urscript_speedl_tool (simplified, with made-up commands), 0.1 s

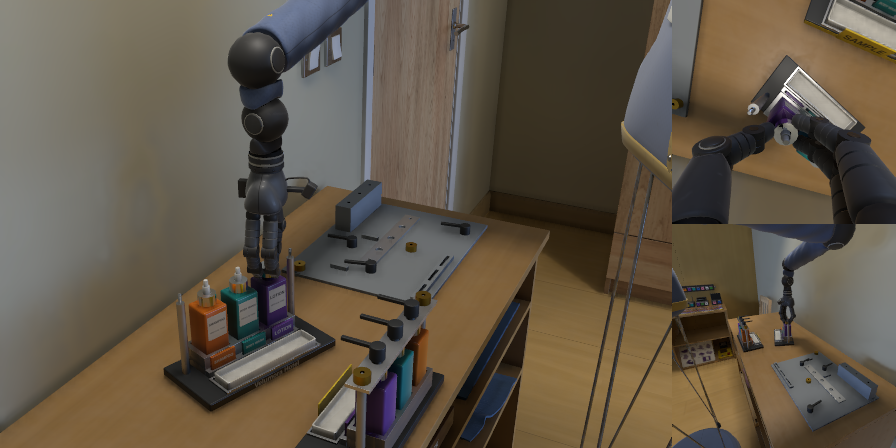R -114 677 1260, 0 100 -2, -18 -2 -98, 21, tips 0 -23 177, 15 19 178, -15 22 178. Base. Camera 841, 0 43 90, 100 -1 0

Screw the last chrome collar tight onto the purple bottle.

speedl(in_tool([-0.003, 0.000, -0.004, 0.08, -0.02, -0.06]), a=5)
rq_move(245)
set_thumb([0.000, -0.027, 0.012])
set_index([0.000, 0.027, 0.008])
set_middle([0.000, 0.019, 0.009])
set_base([0.000, 0.000, 0.00])
